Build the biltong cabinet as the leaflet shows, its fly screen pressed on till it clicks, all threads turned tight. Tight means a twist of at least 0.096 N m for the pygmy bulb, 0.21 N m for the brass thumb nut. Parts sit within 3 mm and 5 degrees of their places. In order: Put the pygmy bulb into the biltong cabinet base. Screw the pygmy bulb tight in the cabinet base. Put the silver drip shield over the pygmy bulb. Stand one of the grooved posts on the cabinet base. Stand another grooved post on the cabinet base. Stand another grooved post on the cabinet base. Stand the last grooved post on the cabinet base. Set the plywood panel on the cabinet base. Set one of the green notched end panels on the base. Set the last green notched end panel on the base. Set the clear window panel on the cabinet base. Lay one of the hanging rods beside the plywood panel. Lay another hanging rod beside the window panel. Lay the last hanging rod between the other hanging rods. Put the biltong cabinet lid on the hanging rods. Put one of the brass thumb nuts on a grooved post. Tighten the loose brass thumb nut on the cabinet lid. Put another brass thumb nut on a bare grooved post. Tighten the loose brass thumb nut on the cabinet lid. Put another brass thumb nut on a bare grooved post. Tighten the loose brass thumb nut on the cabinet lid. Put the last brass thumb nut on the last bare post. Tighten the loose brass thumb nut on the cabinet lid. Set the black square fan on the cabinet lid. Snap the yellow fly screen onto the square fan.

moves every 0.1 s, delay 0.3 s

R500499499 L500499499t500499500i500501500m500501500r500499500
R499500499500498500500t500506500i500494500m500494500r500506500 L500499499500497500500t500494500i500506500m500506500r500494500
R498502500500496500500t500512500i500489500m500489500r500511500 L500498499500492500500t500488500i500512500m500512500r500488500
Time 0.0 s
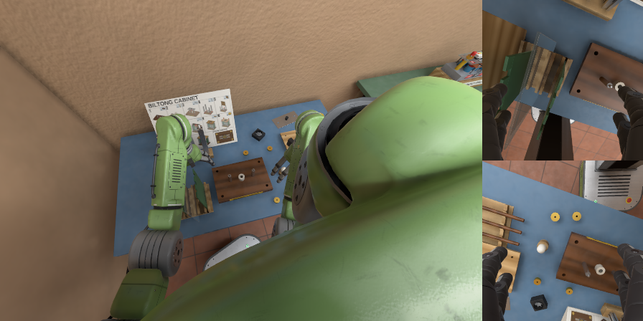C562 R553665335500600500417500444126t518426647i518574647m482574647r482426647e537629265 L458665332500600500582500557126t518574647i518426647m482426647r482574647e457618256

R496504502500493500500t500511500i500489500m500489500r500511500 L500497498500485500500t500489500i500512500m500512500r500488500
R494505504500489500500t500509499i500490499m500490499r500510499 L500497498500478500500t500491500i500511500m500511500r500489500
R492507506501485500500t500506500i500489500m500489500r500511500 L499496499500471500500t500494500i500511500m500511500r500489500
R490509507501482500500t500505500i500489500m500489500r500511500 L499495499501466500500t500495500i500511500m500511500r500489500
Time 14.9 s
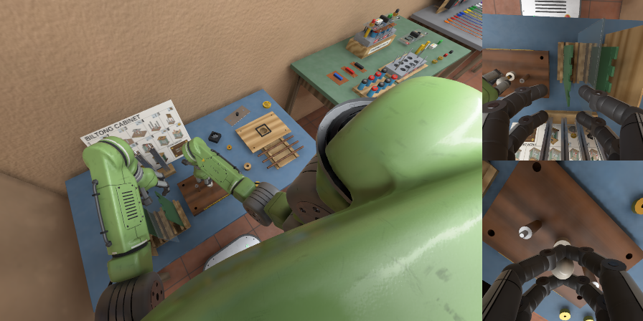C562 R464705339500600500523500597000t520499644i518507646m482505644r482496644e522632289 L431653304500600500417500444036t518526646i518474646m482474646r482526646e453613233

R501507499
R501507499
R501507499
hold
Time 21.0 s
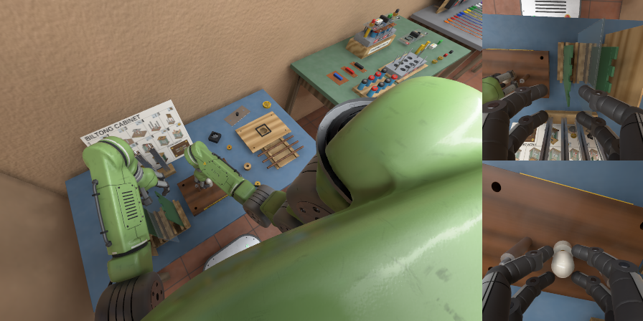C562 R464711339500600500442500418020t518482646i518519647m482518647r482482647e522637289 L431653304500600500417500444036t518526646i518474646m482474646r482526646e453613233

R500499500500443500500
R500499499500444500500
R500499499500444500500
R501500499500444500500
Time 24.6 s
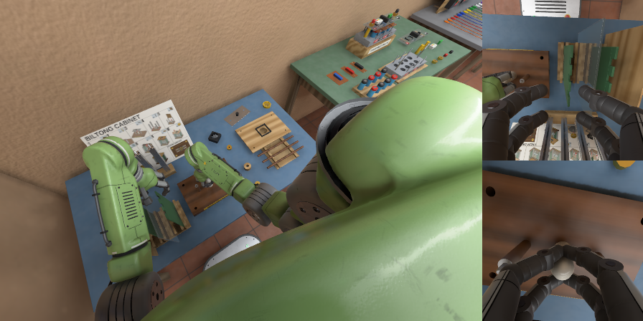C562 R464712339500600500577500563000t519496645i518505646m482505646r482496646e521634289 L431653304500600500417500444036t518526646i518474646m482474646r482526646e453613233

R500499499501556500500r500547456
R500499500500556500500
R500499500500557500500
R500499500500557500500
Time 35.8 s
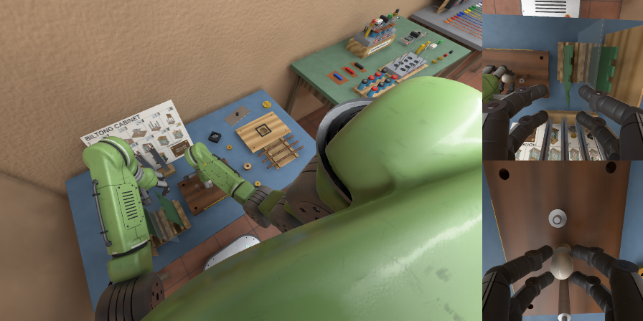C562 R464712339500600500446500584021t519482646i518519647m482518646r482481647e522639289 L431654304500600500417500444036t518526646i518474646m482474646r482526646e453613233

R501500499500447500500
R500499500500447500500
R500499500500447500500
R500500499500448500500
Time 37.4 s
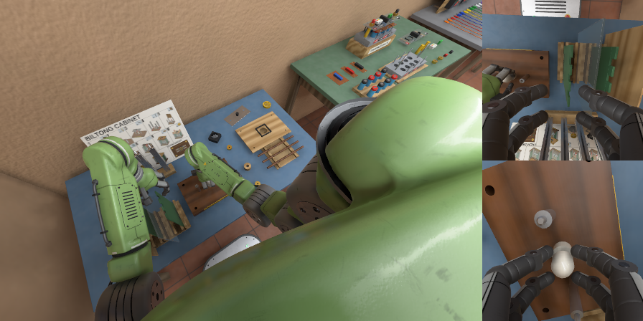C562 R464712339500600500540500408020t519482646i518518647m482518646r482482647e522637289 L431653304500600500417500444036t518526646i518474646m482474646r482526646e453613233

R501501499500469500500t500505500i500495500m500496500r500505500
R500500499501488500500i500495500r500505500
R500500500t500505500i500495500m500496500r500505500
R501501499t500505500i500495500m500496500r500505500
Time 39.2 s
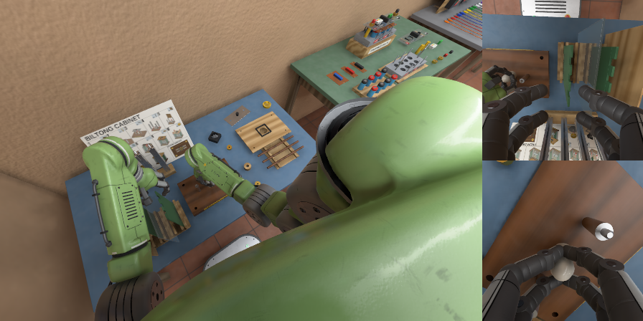C562 R464713339501600501595500470000t519496645i518505646m482505644r482495645e521636289 L431653304500600500417500444036t518526646i518474646m482474646r482526646e453613233

R500497500500521501500
R500497500500543501500
R500497500500552500500t499525483i500462471m500466475r500537472
R500497500500553500500t499528480i500459466m500462470r500541467
R500497500500553500500t499531477i500456461m500459466r500544462
R500497500500553501500t499532475i500454458m500458463r500545459
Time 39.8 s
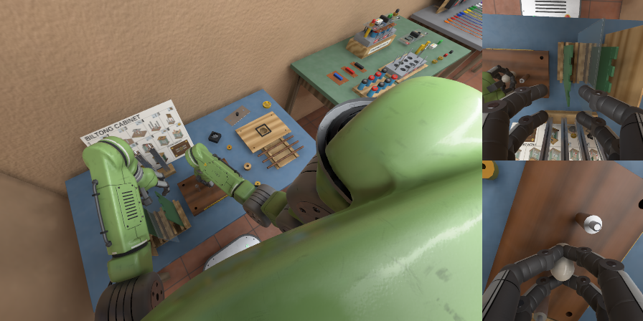C562 R465713339500600500582500443000t519496645i518505646m482505644r482495645e522636289 L431653304500600500417500444036t518526646i518474646m482474646r482526646e453613233

R500497500501553501500
R501497500501553500500t499532476
R501497500500552500500
R501497500500549500500
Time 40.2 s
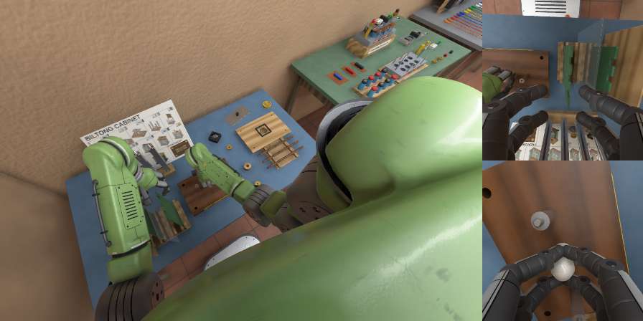C562 R465713339500600500519500402000t519497644i518505646m482505644r482496645e522637289 L431653304500600500417500444036t518526646i518474646m482474646r482526646e453613233

R500497499500532500500
Rr500544460
hold
hold
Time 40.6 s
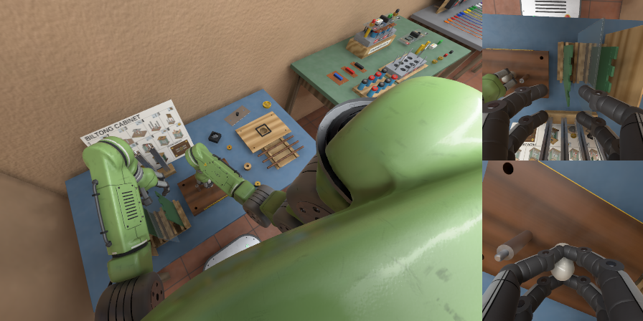C562 R465713339500600500447500415000t519497644i518505646m482505644r482496645e522637289 L431653304500600500417500444036t518526646i518474646m482474646r482526646e453613233

R501497499500510501500
R501497499500518501500
R500497499500514500500
R500497499501506500500
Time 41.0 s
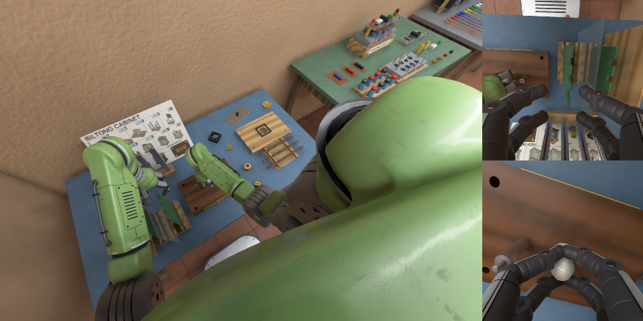C562 R464713339501600500438500421000t519497644i518505646m482505644r482496645e521637289 L431653303500600500417500444036t518526646i518474646m482474646r482526646e453613232

hold
R501497499500501500500
hold
hold
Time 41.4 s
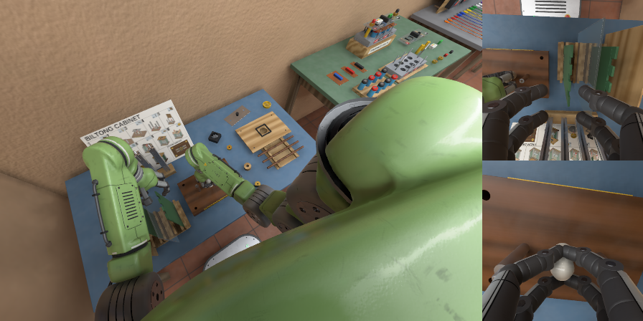C562 R464713339500600500426500433000t519496645i518505646m482506644r482497645e522638289 L431653303500600500417500444036t518526646i518474646m482474646r482526646e453613232

R500497499501497500500
R500497499501494500500t499532476i500455459m500457463r500542461
R501496499500496500500t499522484i500465473m500467476r500532474
R501495499t499502497i500490493m500491495r500507494
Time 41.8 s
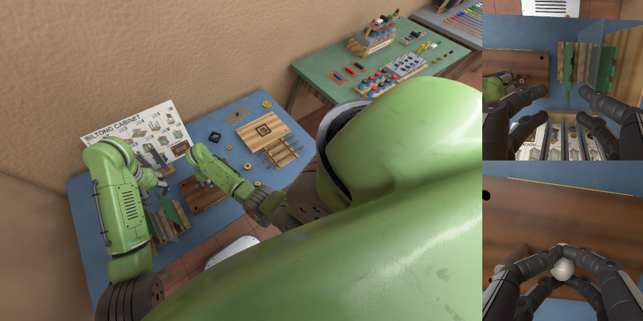C562 R465713339500600500426500433000t519496645i518505646m482506644r482497645e522638289 L431653303500600500417500444036t518526646i518474646m482474646r482526646e453613232

R500494500t499487502i500511500m500511502r500487501
R500494500t499486502i500514501m500513502r500485501
R500494500t499488502i500516502r500485501
Rt499492501i500509501r500489501
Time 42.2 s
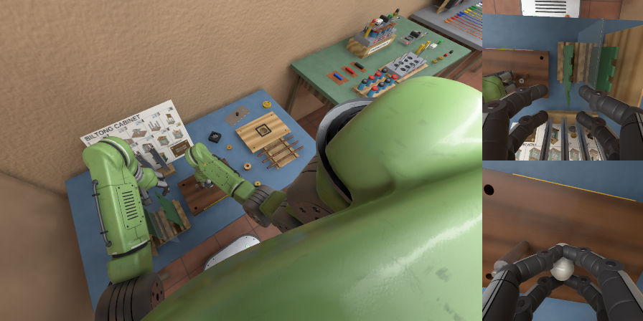C562 R465713339501600500430500428000t519495644i518505646m482506644r482496645e522638289 L431653303500600500417500444036t518526646i518474646m482474646r482526646e453613232

Ri500503501r500496501
Rt500500501r500501500
Rt500502500i500499500
Rr500502500
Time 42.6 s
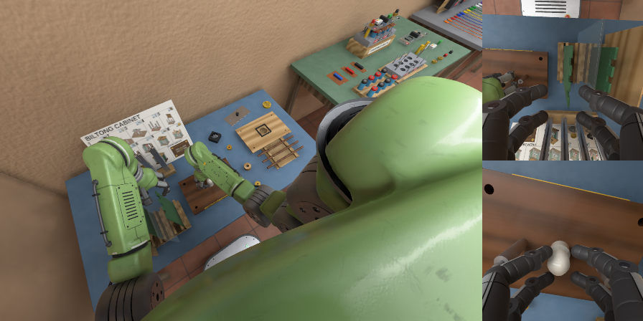C562 R464711340500600500430500429023t518480646i518519646m482518646r482480646e521637289 L431653304500600500417500444036t518526646i518474646m482474646r482526646e453613233

R501500498
R502501498
hold
hold
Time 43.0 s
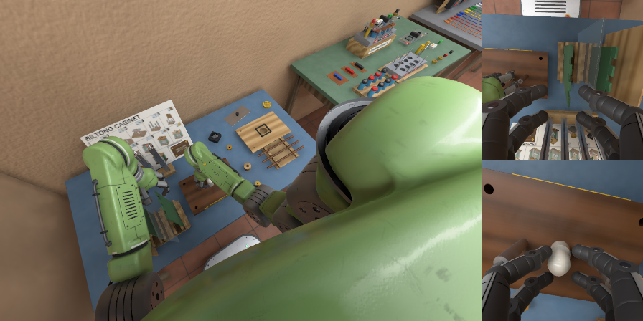C562 R464712339501600500430500429023t518481647i518519647m482518646r482480646e522637289 L431654304500600500417500444036t518526646i518474646m482474646r482526646e453613233

hold
R500491499 L499495505
R500482499 L497488512
R500471499 L494479521
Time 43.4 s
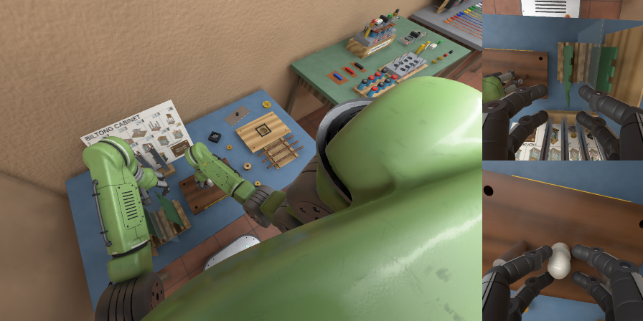C562 R465712339501600500430500429022t518481647i518519647m482518646r482481647e522638289 L431653304500600500417500444036t518526646i518474646m482474646r482526646e453613233

R501464500t500497500i500503500m500503500r500497500 L492473529
R503461506t500496500i500504500m500505500r500496500 L490469534
R507465513 L490469534
R511476525 L492472529
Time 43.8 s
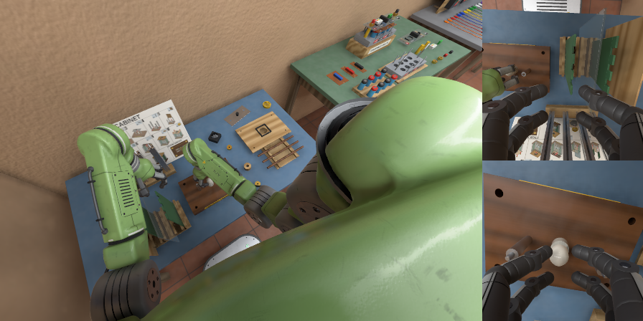C562 R464703339500600500430500429022t518481647i518519647m482519646r482481647e522637288 L429647311500600500417500444036t518526646i518474646m482474646r482526646e451610239

R516489535 L494478522
R520500545500500500500 L496485514
R523507551 L498491508
R524509554 L499495503
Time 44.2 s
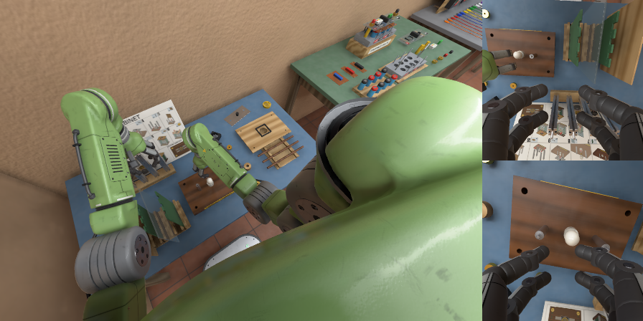C562 R468691347500600500430500429030t518477647i518523647m482523646r482477647e522634291 L424635324500600500417500444036t518526646i518474646m482474646r482526646e447599253

R524508554
R523505550
R521503546
R517500538
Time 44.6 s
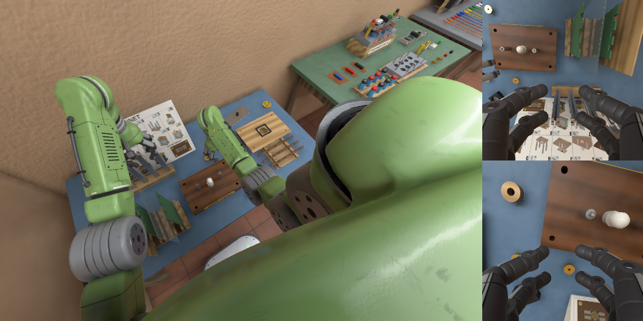C562 R477694369500600499430499429030t518477647i518523647m482523646r482477647e519631302 L423632327500600500417500444036t518526646i518474646m482474646r482526646e445595257

R513499529
R509498519
R505498510
R502498504
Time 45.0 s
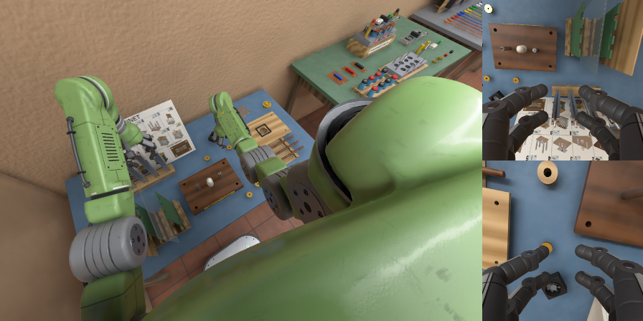C562 R485695387500600499430500429030t518477647i518523647m482523646r482477647e518625316 L423632327500600500417500444036t518526646i518474646m482474646r482526646e445595257

hold
R500499499
hold
hold
